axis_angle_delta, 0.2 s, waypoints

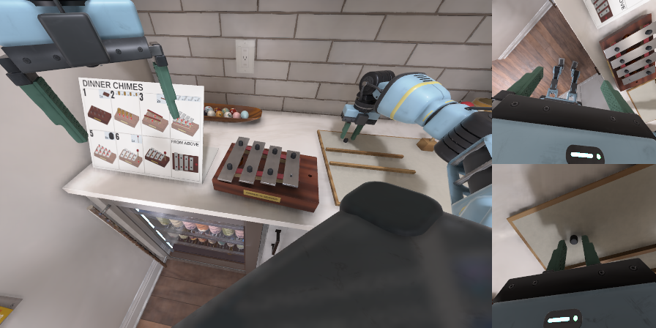R 436 -692 41, 0 0 -100, -72 -70 0, 30. L 433 -6 318, 0 0 -100, 0 -100 0, 110. Base. Camera 166 -42 439, 61 -36 -71, -51 -86 0

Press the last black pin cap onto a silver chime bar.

right position: 0.0 0.0 -1.3; rotation: 0.01 -0.95 -0.33 0.7
left position: 0.0 0.0 0.0
base: -0.1 0.0 0.0
